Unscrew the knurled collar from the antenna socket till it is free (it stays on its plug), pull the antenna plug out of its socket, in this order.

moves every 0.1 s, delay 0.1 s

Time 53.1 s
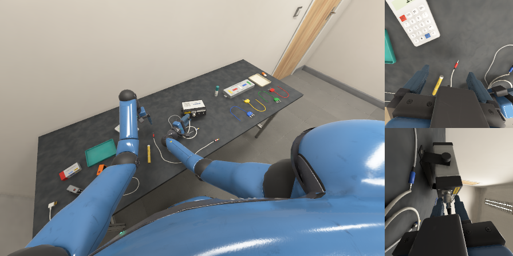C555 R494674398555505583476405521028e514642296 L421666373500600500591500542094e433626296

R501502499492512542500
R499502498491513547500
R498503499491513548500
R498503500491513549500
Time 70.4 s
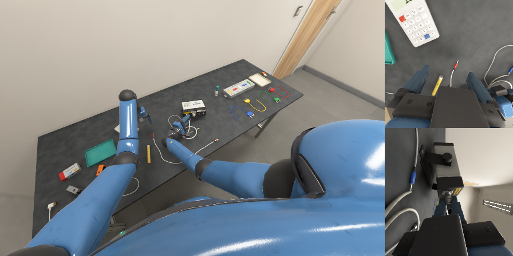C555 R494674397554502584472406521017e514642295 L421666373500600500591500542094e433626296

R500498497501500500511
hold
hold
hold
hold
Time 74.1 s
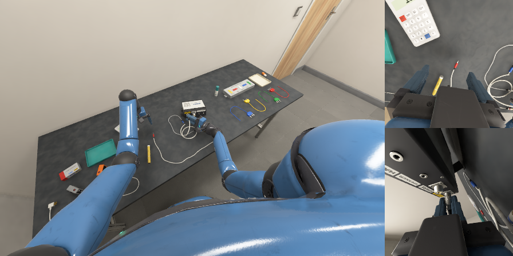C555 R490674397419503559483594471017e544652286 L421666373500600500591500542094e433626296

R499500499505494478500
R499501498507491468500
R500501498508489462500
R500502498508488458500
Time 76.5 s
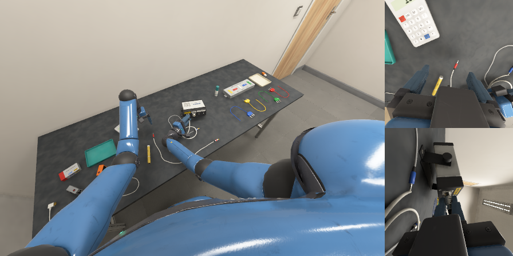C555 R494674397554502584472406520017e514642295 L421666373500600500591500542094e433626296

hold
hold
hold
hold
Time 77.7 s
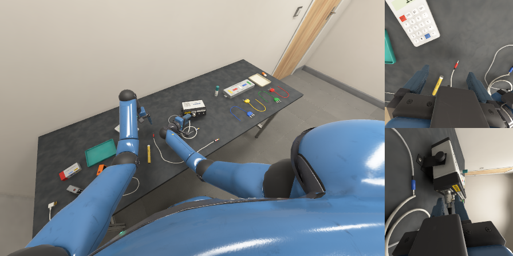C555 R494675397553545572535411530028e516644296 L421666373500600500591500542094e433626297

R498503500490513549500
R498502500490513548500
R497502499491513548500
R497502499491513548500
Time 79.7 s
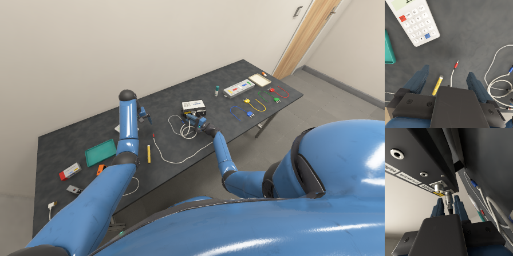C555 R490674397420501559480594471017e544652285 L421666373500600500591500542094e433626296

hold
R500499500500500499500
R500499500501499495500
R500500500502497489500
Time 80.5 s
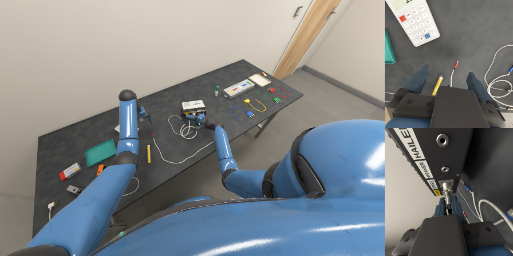C555 R490675397422538550532593480017e544652288 L421666373500600500591500542094e433626296

R501502499509487455500
R501502499510487454500
R502501499510487454500
R502501499509486453500
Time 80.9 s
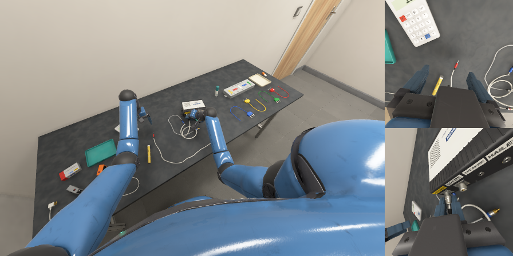C555 R492676397456577546587549502017e538649295 L421666373500600500591500542094e433626296

R502500499509486453500
R503500499509486453500
R503499499508486452500
R503498499508487452500
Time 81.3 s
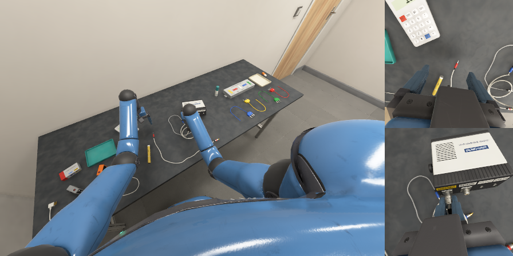C555 R493676397502586552597485521017e529646298 L421666373500600500591500542094e433626296

R503498499508487453500
R502497499508487453500
R502497499508487452500
R502496498508486452500
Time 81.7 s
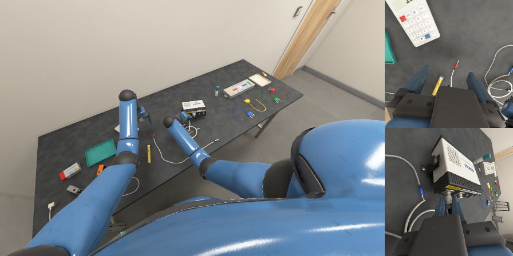C555 R494675397546559567555422530017e519644297 L421666373500600500591500542094e433626296

R501496499509486452500
R500496500509487454500
R499497500506490465500
R499498500504494479500
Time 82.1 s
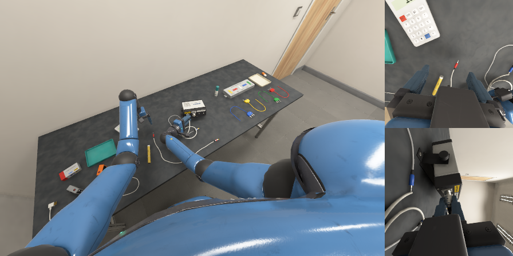C555 R494674397556508582480405522017e514643295 L421666373500600500591500542094e433626296

R499499500502497491500
hold
R500499499500500500500
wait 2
R500499498
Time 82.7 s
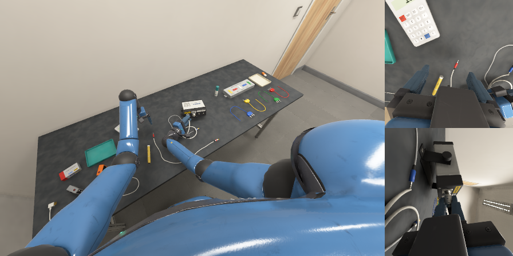C555 R494674397554502584472406520017e514643295 L421666373500600500591500542094e433626296

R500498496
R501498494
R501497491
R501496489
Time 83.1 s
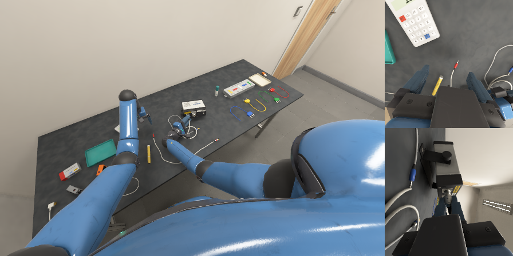C555 R494674396554502584472406521017e515644293 L421666373500600500591500542094e433626296

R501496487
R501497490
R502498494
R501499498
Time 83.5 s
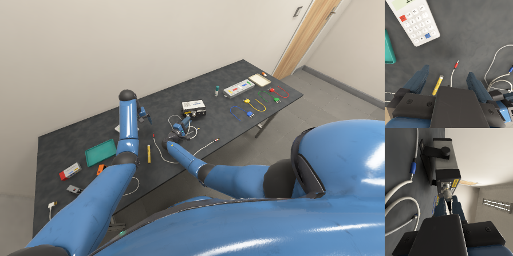C555 R495672392554502584472406520018e518646290 L421666373500600500591500542094e433626297

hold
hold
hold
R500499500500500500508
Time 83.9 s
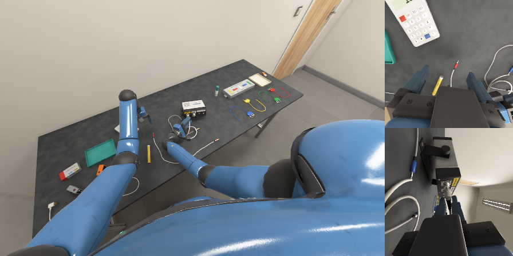C555 R495672391554502584472406520016e518646289 L421666373500600500591500542094e433626296

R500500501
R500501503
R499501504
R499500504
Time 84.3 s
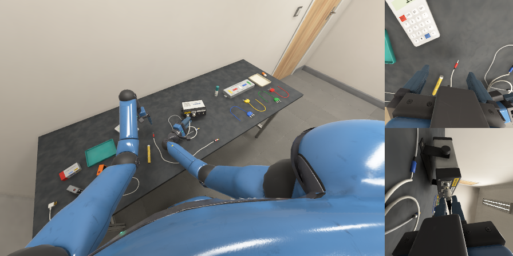C555 R495673392554502584472406520017e517646290 L421666373500600500591500542094e433626296

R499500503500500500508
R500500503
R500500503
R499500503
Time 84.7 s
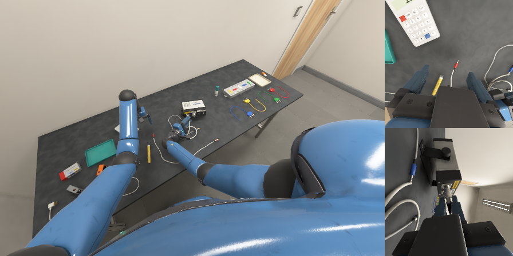C555 R495673394555502584472406521017e516645292 L421666373500600500591500542094e433626296

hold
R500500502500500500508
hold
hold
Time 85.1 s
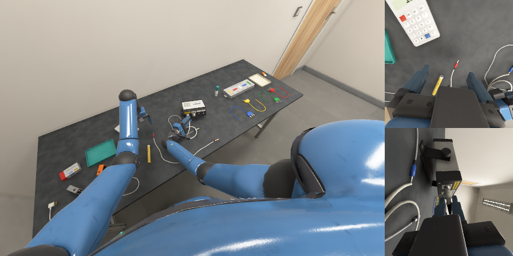C555 R494673394555502584472406521017e516645293 L421666373500600500591500542094e433626297

R499500503
R499501506
R499501508
R498501509
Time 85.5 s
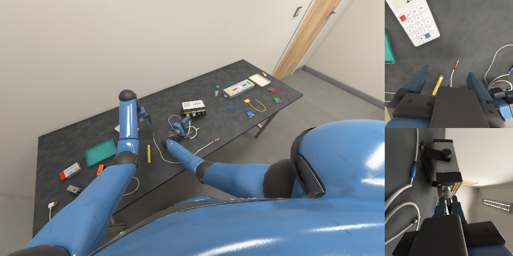C555 R494673395555502584472406521018e515644294 L421666373500600500591500542094e433626297

R498501509
R499501509
R499501507500499500500
hold
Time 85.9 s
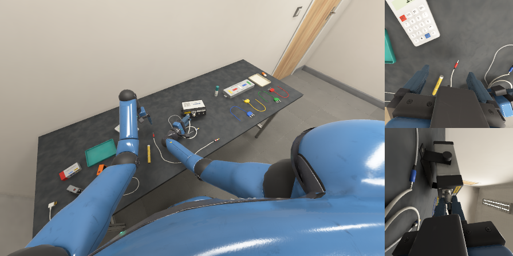C555 R494674397555502583472406521018e513642296 L421666373500600500591500542094e433626297

hold
hold
R500499502500500500490
R501499500
R501498499
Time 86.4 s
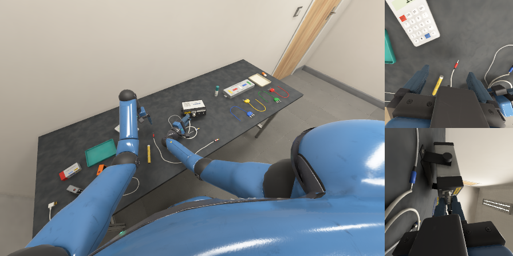C555 R494674397555502584472406521017e513642296 L421666373500600500591500542094e433626296

R501498498
R501498497
R501497495
hold
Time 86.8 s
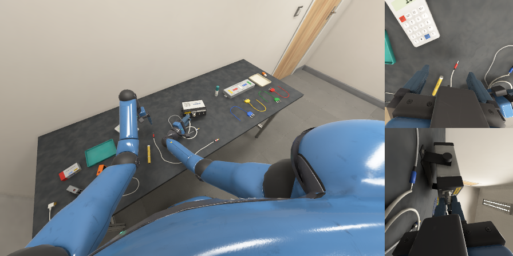C555 R494674397555502584472406521017e514643295 L421666373500600500591500542094e433626296

hold
hold
hold
hold
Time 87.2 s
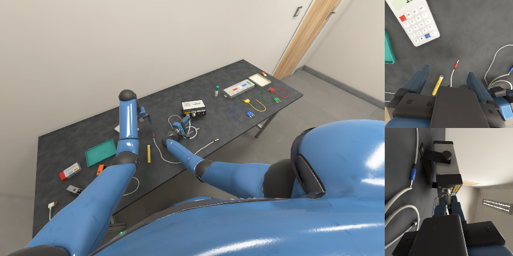C555 R494674396555502584472406521017e514643294 L421666373500600500591500542094e433626296

hold
hold
R501499498
R501498497
R501498495
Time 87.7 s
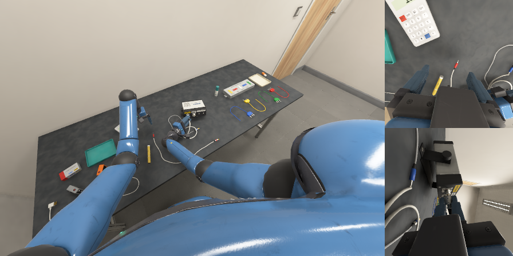C555 R494674396555502584472406521017e515643294 L421666373500600500591500542094e433626296

R502498493
R502498492
R501497493
R501498494
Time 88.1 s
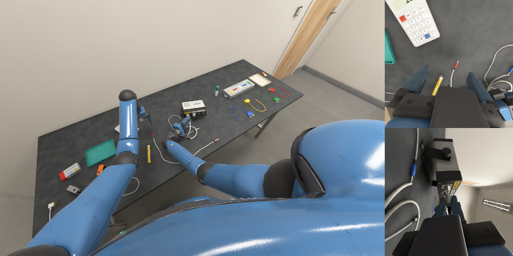C555 R495673393555502584472406521017e517645291 L421666373500600500591500542094e433626296

R501499495
hold
R500499499
hold
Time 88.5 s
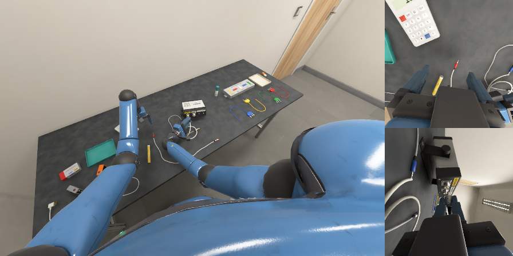C555 R495672391555502584472406521017e517646290 L421666373500600500591500542094e433626296

hold
R501500500499502507500
R503501500497505515500
R507501500495509525500
R511502500494513534500
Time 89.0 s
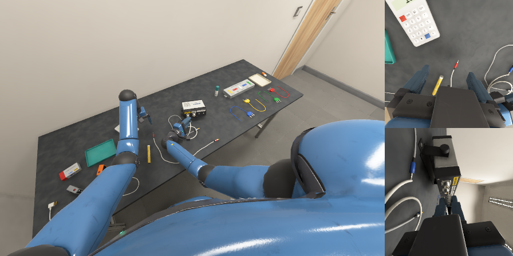C555 R496673391558514580488404525017e518646290 L421666373500600500591500542094e433626296

R514504500493517541500
R516505499492519545500
R518507500493520546500
R519511500494521544500
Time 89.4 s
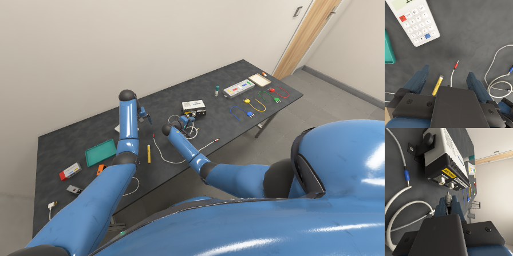C555 R501674391556553564547416529017e520646293 L421666373500600500591500542094e433626296

R519514500496521541500
R518515500497519538500
R516516500498517533500
R513516501499515528500
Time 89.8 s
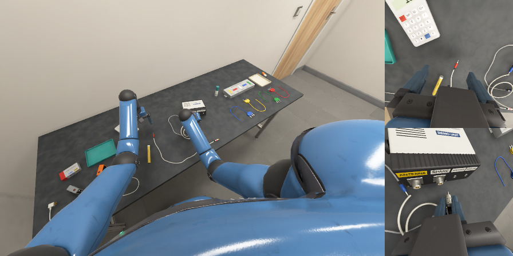C555 R511681392524586545595471507017e532648295 L421666373500600500591500542094e433626296

R510517501500511521500
R507515500500508515500
R505514499500505508500
R503512500
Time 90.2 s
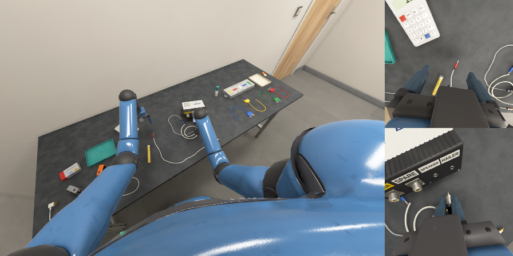C555 R514687392505591542600498491017e536649293 L421666373500600500591500542094e433626296

R501509500
R500506500500500499515
hold
hold
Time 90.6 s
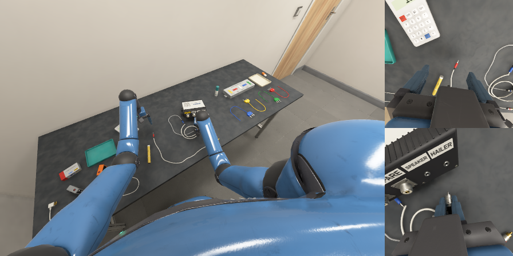C555 R515692392504591542599500490017e537650292 L421666373500600500591500542094e433626296

hold
hold
hold
hold
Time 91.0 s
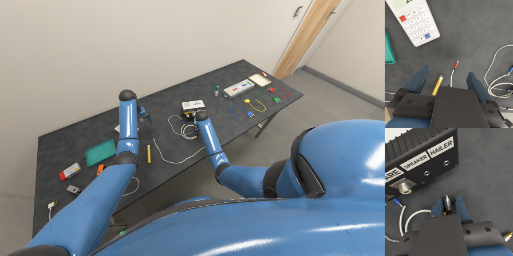C555 R515692392505591542599500490032e537650292 L421666373500600500591500542094e433626296

hold
R501493498
R501484496
R501474493
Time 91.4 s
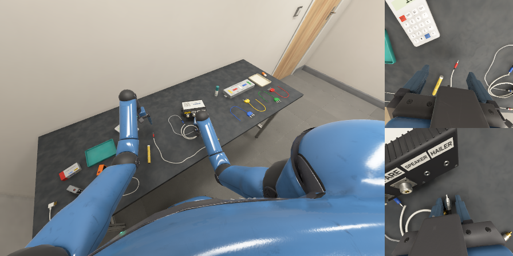C555 R515690391505591542599500490032e537650292 L421666373500600500591500542094e433626296

R501466491500500500540
R502460490500500500540
R502458490500500500540
R502459490500500500540
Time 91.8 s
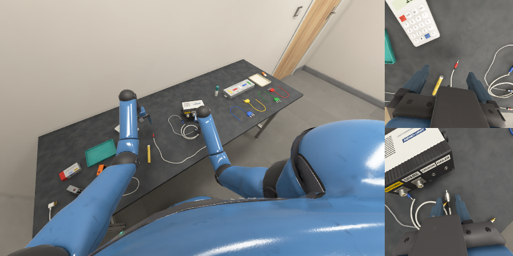C555 R516674387504590542599500490041e537650292 L421666373500600500591500542094e433626296

R502462491500500500540
R501471493500500500531
R500481495
R500490498
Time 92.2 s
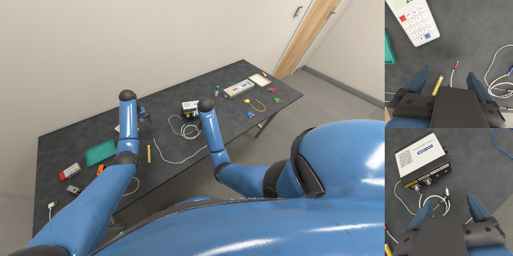C555 R517660384504590543599500490092e536649294 L421666373500600500591500542094e433626296

hold
hold
hold
hold
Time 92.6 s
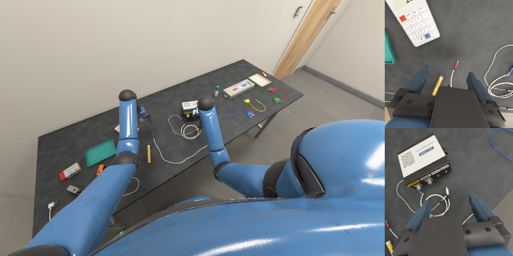C555 R517658383504590542599500490094e535648295 L421666373500600500591500542094e433626296

hold
hold
hold
hold
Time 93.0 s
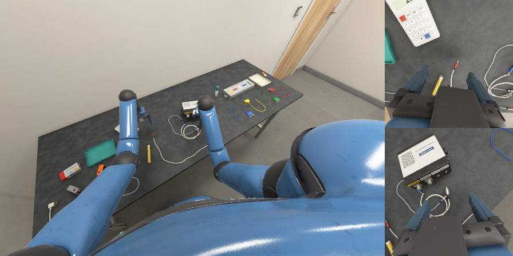C555 R517658384504590542599500490094e535648295 L421666373500600500591500542094e433626296

hold
hold
hold
hold
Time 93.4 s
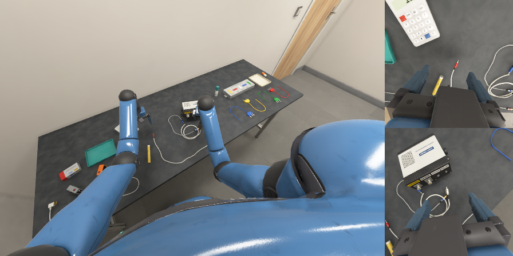C555 R517658384504590542599500490094e535648295 L421666373500600500591500542094e433626296

done
